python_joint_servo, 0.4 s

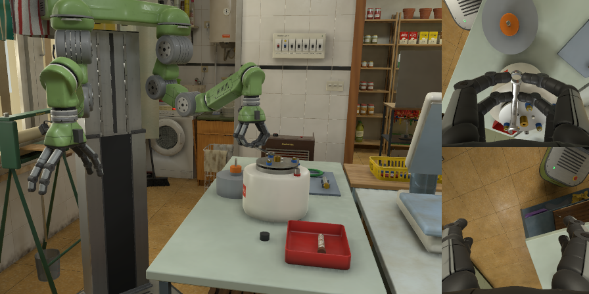R joints 23 -1 78 36 61 -150 -74, 511 -379 207, 0 -1 -100, -38 92 -1, 126, tips 19 -86 139, 18 86 140, -18 86 139, -18 -86 139. L joints 14 -27 85 62 112 158 -7, 455 283 198, 5 0 -100, 26 97 1, 13, tips 18 16 130, 18 -13 130, -18 -11 131, -18 12 131. Torso joints 753. Base. Camera 1479 -674 503, -76 61 -21, 62 78 1
right.servo_j([0.396, -0.009, 1.361, 0.632, 1.065, -2.611, -1.288])
right.gripper.move(0.126)
right.move_thumb(0.019, -0.086, 0.139)
right.move_index(0.018, 0.086, 0.140)
right.move_middle(-0.018, 0.086, 0.139)
right.move_ring(-0.018, -0.086, 0.139)
left.servo_j([0.239, -0.471, 1.483, 1.074, 1.960, 2.758, -0.122])
left.gripper.move(0.013)
left.move_thumb(0.018, 0.016, 0.130)
left.move_index(0.018, -0.013, 0.130)
left.move_middle(-0.018, -0.011, 0.131)
left.move_ring(-0.018, 0.012, 0.131)
torso.move(0.753)
base.move(0.000, 0.000, 0.000)

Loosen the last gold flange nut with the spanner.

right.servo_j([0.395, -0.009, 1.363, 0.629, 1.067, -2.612, -1.286])
right.move_index(0.018, 0.086, 0.139)
left.servo_j([0.036, -0.586, 1.472, 1.217, 1.901, 2.802, 0.311])
left.gripper.move(0.000)
left.move_thumb(0.018, 0.004, 0.122)
left.move_index(0.018, 0.006, 0.117)
left.move_middle(-0.018, 0.007, 0.118)
left.move_ring(-0.018, -0.007, 0.118)
